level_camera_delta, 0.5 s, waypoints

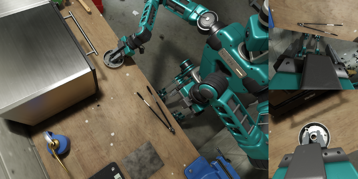R -2 736 451, -65 73 -21, -30 0 95, 24. L 282 579 159, 0 100 0, -55 0 84, 94. Camera 776, 14 93 34, 99 -15 0

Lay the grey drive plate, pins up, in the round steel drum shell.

R500499500500500500511 L500500500
